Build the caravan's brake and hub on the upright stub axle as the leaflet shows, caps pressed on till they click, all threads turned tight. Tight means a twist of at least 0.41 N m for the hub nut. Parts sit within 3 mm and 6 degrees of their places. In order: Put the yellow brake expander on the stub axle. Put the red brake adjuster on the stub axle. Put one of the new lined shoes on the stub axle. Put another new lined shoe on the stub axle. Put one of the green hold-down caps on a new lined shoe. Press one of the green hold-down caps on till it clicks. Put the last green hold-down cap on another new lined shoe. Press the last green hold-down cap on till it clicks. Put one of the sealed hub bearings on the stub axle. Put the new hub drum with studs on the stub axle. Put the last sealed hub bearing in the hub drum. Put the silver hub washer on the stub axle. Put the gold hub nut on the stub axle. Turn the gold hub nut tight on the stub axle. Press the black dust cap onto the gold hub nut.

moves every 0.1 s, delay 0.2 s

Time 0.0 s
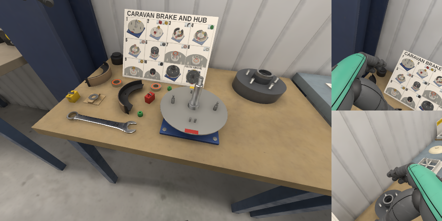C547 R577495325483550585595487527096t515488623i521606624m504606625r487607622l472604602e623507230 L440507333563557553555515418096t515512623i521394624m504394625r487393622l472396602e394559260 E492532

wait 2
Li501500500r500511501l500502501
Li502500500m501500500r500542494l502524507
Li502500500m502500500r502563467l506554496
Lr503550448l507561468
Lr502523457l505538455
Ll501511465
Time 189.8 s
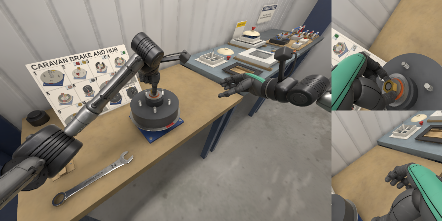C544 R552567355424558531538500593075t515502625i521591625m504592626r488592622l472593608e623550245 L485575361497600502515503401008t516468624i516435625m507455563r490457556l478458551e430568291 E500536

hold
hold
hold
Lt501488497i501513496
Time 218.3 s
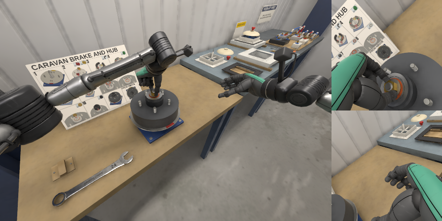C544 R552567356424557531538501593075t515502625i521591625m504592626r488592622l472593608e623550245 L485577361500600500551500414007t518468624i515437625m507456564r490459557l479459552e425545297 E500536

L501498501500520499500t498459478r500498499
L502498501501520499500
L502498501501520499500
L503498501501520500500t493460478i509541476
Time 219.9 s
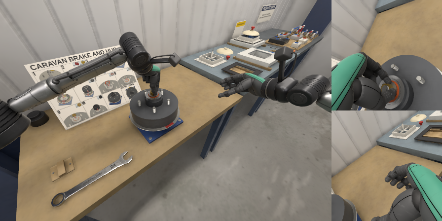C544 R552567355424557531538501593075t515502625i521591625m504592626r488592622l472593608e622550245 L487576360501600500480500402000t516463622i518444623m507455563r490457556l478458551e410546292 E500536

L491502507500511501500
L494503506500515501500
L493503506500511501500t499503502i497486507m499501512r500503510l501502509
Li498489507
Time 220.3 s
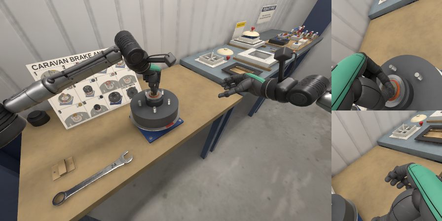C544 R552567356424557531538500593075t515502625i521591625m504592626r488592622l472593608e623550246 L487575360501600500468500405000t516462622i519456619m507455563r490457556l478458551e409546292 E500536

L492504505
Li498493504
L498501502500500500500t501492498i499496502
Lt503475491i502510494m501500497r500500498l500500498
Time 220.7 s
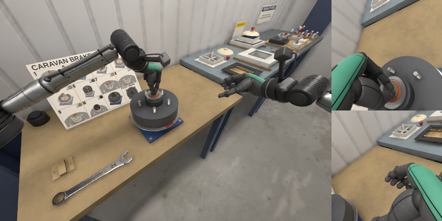C544 R552567356424557531538500593075t515502625i521591625m504592626r488592622l472593608e623550246 L487575361501600500459500409000t515466625i518455622m506456574r490460566l479461560e408546291 E500536

Lt505460480i505524483r500500497
Lt507456474i507530477m500500497l501500497
Li507528478m500500497r500500497
Lt508459477i506526481m500500497r500500497l501500498
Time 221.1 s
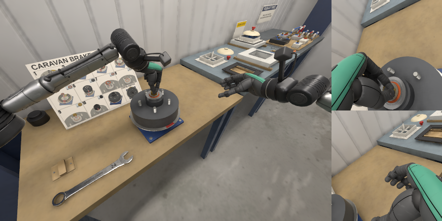C544 R552567356424557531538501593075t515502625i521591625m504592626r488592622l472593608e623550245 L487574360501600499459500409000t514463624i518456621m506456572r490460564l479461558e408546291 E500536

Rt500499500i499501500m500497499 Lt508464481i505522485m500500497l500500498
Rt500496500i498505500m500482494r500489499l500497501 Lt508469485i504519488m500500497r500500497l500500498
Rt500491500i496510500m500464479r500467488l503476502 Lt507474489i503515492m500500497r500499498l500500498
Rt500488499i495512499m501458458r502452465l507451487 Lt506479492i502510495l500499498
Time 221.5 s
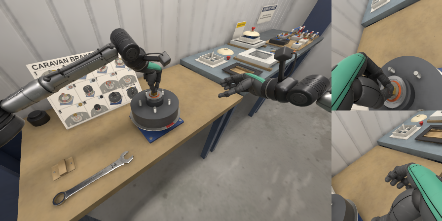C544 R552567356424557531538500593075t515502625i521592625m504591625r488592622l472593608e623550246 L487574360501600500459500409000t511461623i518457621m506456569r490460561l479460556e408546291 E500536

Rt500490498i496508498m502472457r503462451l507450460 Lt506484495i501505498r500498500l500499499
Rr502482463l503472454 Lt504489497i500499500m500500502r500499501l500500501
Rr501497483l500495470 Lt504492498i500496502m500500503r500500502l500500502
Rl500502489 Lt503492498m500500503r500501502
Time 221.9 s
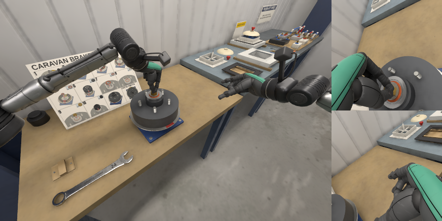C544 R552567356424557531538500593070t515490624i516604625m505545585r489543588l478543593e623550246 L487574360501600500459500409000t511463624i518457622m506456566r490459559l479460553e408546291 E500536

Rt500501500i500499500m500500499r500501495l500502495 Li500495502m500500502r500500502l500500502
R496500502500497496500t500506501i500493501 L501492501t503493498i500494502m500500502r500500502
R492499503500492491500t500512502i500489501 L502477500t502497499i499490503m500500503r500500502l500500502
R483498504501489488500t500515501i500491500 L489475496499497500500t502501500i499489503m500500504r500500502
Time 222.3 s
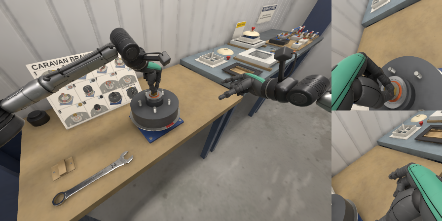C544 R552567356424557531538500593071t515488623i515603625m506543575r490540570l479538562e623550246 L487574360501600500459500409000t512464625i519457622m506456569r490459561l478460555e408546291 E500536

R474497504501488487500t500513500 L469487491499493500500t501503500m500500504r500500502l500500502
R465497504501488486500t500510500i500493499 L453500488500491499500i499496501r500500502
R460496505501487485500t500511500i500491500 L446508488500491499500t501501500i499499500e462502472
R456497505501487485500t500512500i500490500 L445511490500490500500r500501501e464500470
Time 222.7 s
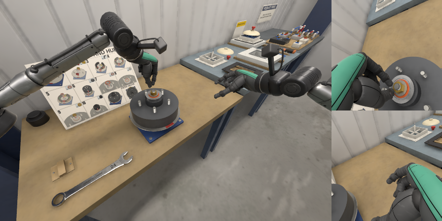C544 R546567356430569521524495597048t515504625i515590626m506544574r490540566l478539560e619555253 L481566358501600499463500407000t514463624i518444626m506456573r490459564l478460558e405543289 E500536

R455497506501488486500t500510500i500489500 L446512490499490501500t501499501r500501501l501501501
R455497506501488486500t500504499i500494499r500500499l500500499 L447512489499490500500
R454497505501488486500t500497500i500498500 L447511489499490500500t500499500i499501500
R454497505501488486500t500501500i500498500 L446511489500490501500t500499500
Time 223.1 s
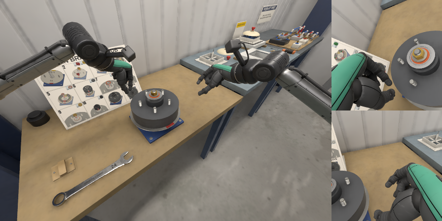C544 R529566358444582511504490599030t515517625i515578626m506544574r490540566l478539560e609560269 L459571354501600500477500403000t515464624i517443626m506456574r490460566l478460559e390544276 E500536

R454497505501487486500t501510499i501488498m500500499 L446511489500490501500t500499500
R454497505502487486500t500501500i500499500m501500500 L447511489500490500500
R454498504502487486500t500501500i500502500m500500501 L447511489500490500500
R457498504501488486500i499504501m500500501 L447512489500490500500
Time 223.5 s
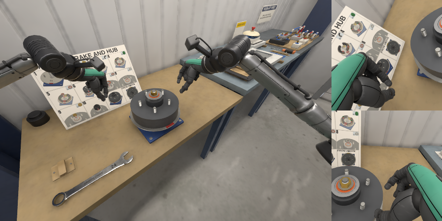C544 R508565361464593502481490598020t516522624i516569625m506543574r490540566l478539559e589557288 L433576348501600500494500400000t515463625i516444626m506456574r490460566l479461559e377543257 E500536

R460498504501488486500 L446511490500490500500
R466499503502488486500 L446511490499490500500
R474500501502488486500 L447511489499490500500
R483505501501490489500 L447511488500490501500
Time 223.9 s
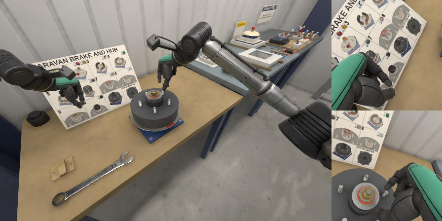C544 R492565362482598499464494593024t515520624i515573626m506543575r490540566l478539559e576552296 L413581344501600500507500400000t515462625i516444626m506456574r490460566l479461559e372539245 E500536

R491513500501493493500 L447511489500490501500
R497513500501496496500 L447511489500490500500
R500506500500499499500 L447511490500490500500
L446511495500489501500
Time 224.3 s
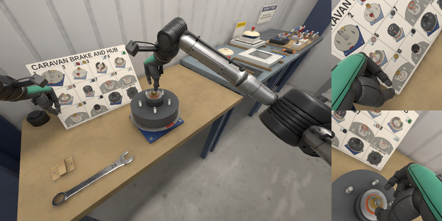C544 R485569363500600500450500586023t515520624i515573626m506543575r490540566l478539559e566549299 L388586339501600499523499403000t515462625i516444626m506456574r490460566l479461559e370533232 E500536

L446512501500487501500
R500500500 L450511513500486500500
L454510524500484500500
L458509534500483501500
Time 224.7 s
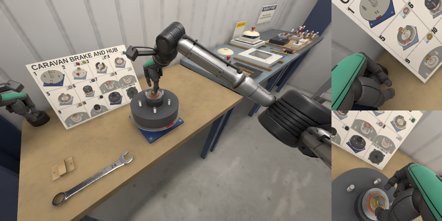C544 R485569363500600500449500586023t515520624i515573626m506543575r490540566l478539559e565549299 L367590337501600499537499407000t515462625i516444626m506456574r490460566l479461559e370532230 E500536

L462508539500483501500e511522547
Re501497501 L468506537500485501500
L474503532501488502500
L485503520501492501500
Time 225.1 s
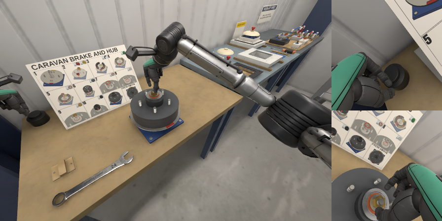C544 R485569363500600500449500586023t515520624i515573626m506543575r490540566l478539559e566548299 L347595351501600499560498420000t515462625i516444626m506456574r490460566l479461559e374542250 E500536

L495501509
hold
L501498500500500501500
L501499500
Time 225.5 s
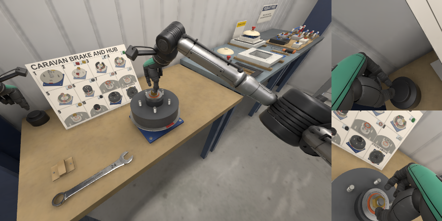C544 R485569363500600500449500586023t515520624i515573626m506543575r490540566l478539559e566548299 L341596358501600499568499426000t515462625i516444626m506456574r490460566l479461559e377544257 E500536

hold
Lt500503500i500496501m500500501
Lt500515502i500482503m499499514
Lt500532502i502467502m498482538
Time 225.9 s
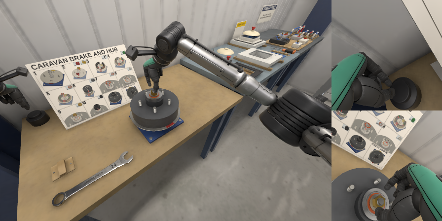C544 R485569363500600500450500586023t515520624i515573626m506543575r490540566l478539559e566548299 L341596358500600499568499426000t515462625i516444626m506456574r490460566l479461559e377544258 E500536

Lt500542499i506461499m499451547
Lt500535496i507468496m501442533
Li506483496m502459511
Lm501480501
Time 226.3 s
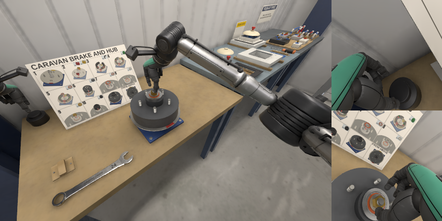C544 R485569363500600500449500586023t515520624i515573626m506543575r490540566l478539559e566548299 L341596359500600499568500426068t515499626i520405627m504426621r490460566l479461559e377544258 E500536

hold
Lm500496500
hold
hold
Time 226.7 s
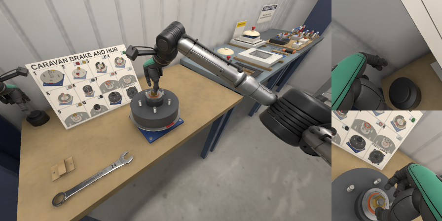C544 R485569363500600500449500586023t515520624i515573626m506543575r490540566l478539559e566548299 L341596359500600499568500426096t515512623i524395624m506395626r490460566l479461559e377544258 E500536

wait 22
R502505499t500501500i500498500
R503510498500501499500t500506499i501494499m500500499
R503512498t500502500i500499500m500500499
R501511499m500501500
R500507500m500500501
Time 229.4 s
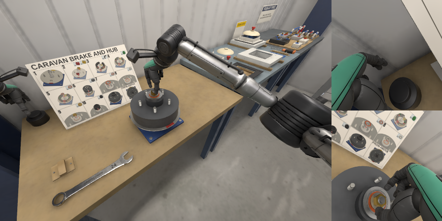C544 R486572362500600500450500587019t515523624i516570625m506543574r490540566l478539559e567549299 L341596359500600499568500426096t515512623i524394624m506394625r490460566l479461559e377544258 E500536

R500502500
Rt500499500
Rt500502500i500496500
Rt500505500i500494500
Ri500494500
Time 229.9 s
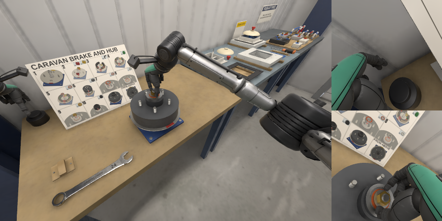C544 R486574362500600500450501587021t515522624i515572626m506543575r490540566l478539559e567550298 L341596359500600499568500426096t515512623i524394624m506394625r490460566l479461559e377544258 E500536

Rt500504500i500494500
Rt500504500i500494500
Ri500494500
Rt499500500i500496499
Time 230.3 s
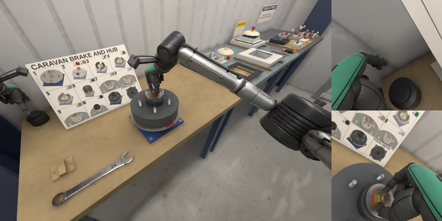C544 R486574362500600500450501587013t515527624i515566626m506543575r490540566l478539559e567550298 L341596359500600499568500426096t515512623i524394624m506394625r490460566l479461559e377544258 E500536

Rt501514496i503483494m500500498r500500499l501500499
Rt503528489i506470486m500500497r500500497l501500497
Rt505537483i508461479m500500497
Rt504536483m500500497r500500497l501500497
R501500499500500500500t504537483i508460479m500500497r500500497l501501498
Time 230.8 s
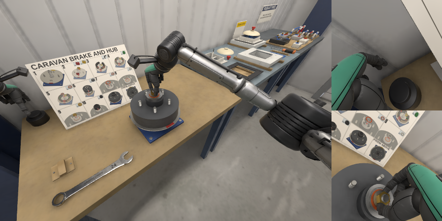C544 R486574362500600500450500587010t515529624i515564626m506544573r490540564l479539557e567550298 L341596358500600499568499426096t515512623i524394624m506394625r490460566l479461559e377544257 E500536

Rm500500497l501501498
Ri508460478m500500497r500500497l500500498
hold
Rm500500497r500501497l500500498
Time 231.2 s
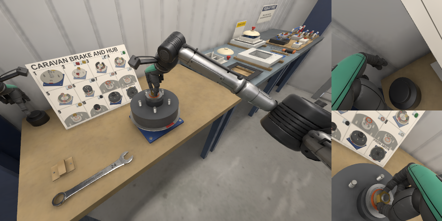C544 R486574362500600501450499587009t515530624i515564626m507544569r490540561l479540555e567551298 L341596359500600499568500426096t515512623i524394624m506394625r490460566l479461559e377544258 E500536

R500500500499504499500
R500501500499510499500m500500497
R500501500499514500500m500500497r499501499l500501499
R501502500499515500500
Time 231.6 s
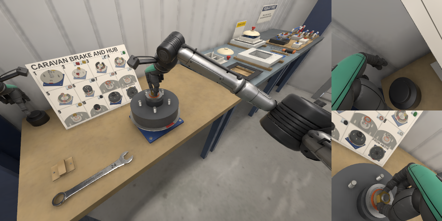C544 R486574362500600501453500588009t515530624i516564626m507544566r490541558l479540552e567551298 L341596359500600499568500426096t515512623i524394624m506394625r490460566l479461559e377544258 E500536

R501502500499516499500
R501501500499516499500t508536484m500501499r500501499l500501499
R501501500499516499500
R502501500499515499500t511535484r500501499
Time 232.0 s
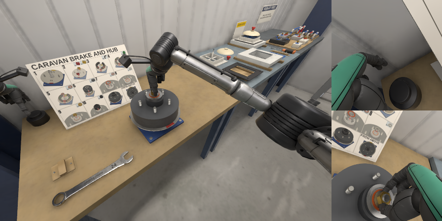C544 R486575362500600501473499596009t511530623i516564626m507544563r490542557l478541552e565551299 L341596359500600499568500426096t515512623i524394624m506394625r490460566l479461559e377544258 E500536

R501501500499512499500
Rt513536484i507461479
hold
hold
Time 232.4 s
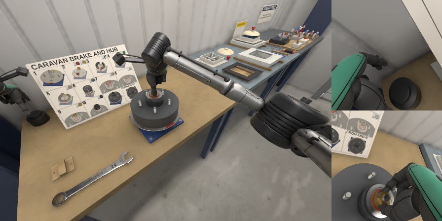C544 R486575363500600501491499600009t509531623i516563626m507545563r490542556l478542551e561550299 L341596359500600499568499426096t515512623i524394624m506394625r490460566l479461559e377544258 E500536

hold
Rt514536483r500501500
hold
Rt515536483
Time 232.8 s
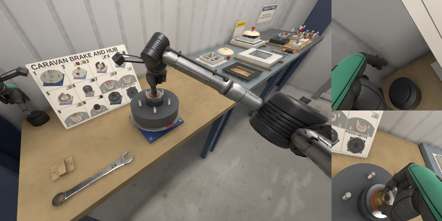C544 R486575363500600501491499600009t509531623i516563626m507545563r490543556l478542551e561550299 L341596359500600499568500426096t515512623i524394624m506394625r490460566l479461559e377544258 E500536

hold
hold
hold
Rt516536483
